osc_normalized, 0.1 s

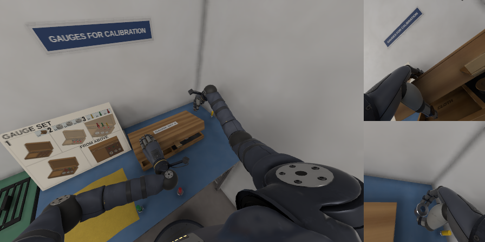R 690 -436 104, 6 15 -99, 92 -39 0, 30, tips 15 24 124, 24 70 125, 6 69 125, -10 41 57, -22 41 51. L 514 -62 104, 73 8 -68, -68 -7 -73, 96, tips 15 10 123, 21 -105 125, 4 -107 126, -13 -107 122, -28 -105 102. Base. Camera 123 -37 645, 64 -32 -70, -45 -89 0

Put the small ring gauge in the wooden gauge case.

[-0.106, -0.013, -0.005, 0.002, -0.005, 0.117, 0.68, 0.000, 0.000, 0.000, 0.000, 0.000, 0.000, 0.000, 0.000, 0.000, 0.000, 0.000, 0.000, 0.000, 0.000, 0.000, 0.000, 0.000, 0.000, 0.000, 0.000, 0.000, -1.00, 0.000, 0.000, 0.000, 0.000, 0.000, 0.000, 0.000, 0.000, 0.000, 0.000, 0.000, 0.000, 0.000, 0.000, 0.000, 0.000, 0.000, 0.000]
